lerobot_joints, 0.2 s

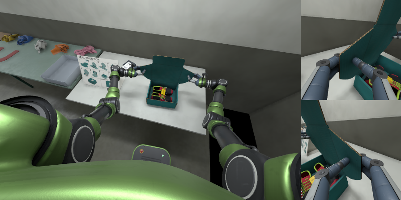R joints 19 36 52 79 -102 4, 755 -210 1034, 71 66 -24, 68 -73 0, 4, tips 0 -11 145, 12 7 146, -12 12 147. L joints 17 35 53 79 -101 5, 756 196 1033, 71 -66 -24, -68 -73 0, 8, tips 0 13 145, 12 -11 146, -12 -15 147. Torso joints 679. Base. Camera 101 12 1668, 49 9 -87, 18 -98 0
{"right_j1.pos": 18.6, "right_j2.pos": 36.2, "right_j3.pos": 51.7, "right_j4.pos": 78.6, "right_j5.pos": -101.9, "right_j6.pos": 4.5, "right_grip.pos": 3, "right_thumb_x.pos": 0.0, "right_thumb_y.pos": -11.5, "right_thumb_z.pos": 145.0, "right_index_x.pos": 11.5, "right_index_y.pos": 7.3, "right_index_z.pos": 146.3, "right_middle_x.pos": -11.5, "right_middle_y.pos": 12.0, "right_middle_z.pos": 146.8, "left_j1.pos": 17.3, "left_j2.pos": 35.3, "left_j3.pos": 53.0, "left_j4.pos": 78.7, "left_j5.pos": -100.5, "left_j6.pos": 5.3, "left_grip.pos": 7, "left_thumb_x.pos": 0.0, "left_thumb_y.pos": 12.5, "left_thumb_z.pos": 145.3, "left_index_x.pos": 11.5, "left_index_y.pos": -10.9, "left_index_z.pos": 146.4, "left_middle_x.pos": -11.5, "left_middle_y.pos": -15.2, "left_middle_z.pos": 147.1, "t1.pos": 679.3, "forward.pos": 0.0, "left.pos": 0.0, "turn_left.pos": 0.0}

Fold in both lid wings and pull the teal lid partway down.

{"right_j1.pos": 18.7, "right_j2.pos": 33.0, "right_j3.pos": 56.8, "right_j4.pos": 79.0, "right_j5.pos": -102.0, "right_j6.pos": 6.6, "right_grip.pos": 0, "right_thumb_x.pos": 0.0, "right_thumb_y.pos": 1.8, "right_thumb_z.pos": 138.5, "right_index_x.pos": 11.5, "right_index_y.pos": -2.4, "right_index_z.pos": 141.2, "right_middle_x.pos": -11.5, "right_middle_y.pos": -0.5, "right_middle_z.pos": 141.8, "left_j1.pos": 17.3, "left_j2.pos": 32.3, "left_j3.pos": 57.9, "left_j4.pos": 79.1, "left_j5.pos": -100.9, "left_j6.pos": 7.3, "left_grip.pos": 8, "left_thumb_x.pos": 0.0, "left_thumb_y.pos": 14.8, "left_thumb_z.pos": 145.2, "left_index_x.pos": 11.5, "left_index_y.pos": -6.9, "left_index_z.pos": 146.4, "left_middle_x.pos": -11.5, "left_middle_y.pos": -15.4, "left_middle_z.pos": 146.7, "t1.pos": 679.1, "forward.pos": 0.0, "left.pos": 0.0, "turn_left.pos": 0.0}
